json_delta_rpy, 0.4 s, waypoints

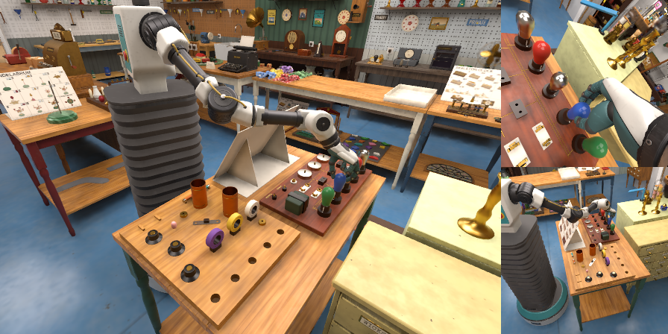R 425 -705 109, -2 -2 -100, 76 -65 0, 29, tips 16 23 124, 24 66 125, 6 69 125, -10 43 56, -22 42 51. Base. Camera -247 -1183 597, 45 73 -51, 85 -52 1

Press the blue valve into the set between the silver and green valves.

{"arm": {"position": {"x": -0.8, "y": 0.7, "z": -9.5}, "rotation": {"roll": -0.1, "pitch": 0.0, "yaw": 0.0}, "grip": 0.15, "thumb": {"thumb_x": 1.1, "thumb_y": 16.0, "thumb_z": -4.0}, "index": {"index_x": -1.0, "index_y": -6.5, "index_z": -1.7}, "middle": {"middle_x": -0.2, "middle_y": -8.7, "middle_z": -2.9}, "ring": {"ring_x": -0.1, "ring_y": 0.3, "ring_z": -0.2}, "little": {"little_x": 0.4, "little_y": -0.2, "little_z": 0.4}}, "base": {"forward": 0.1, "left": 0.1, "turn_left": 0.0}}
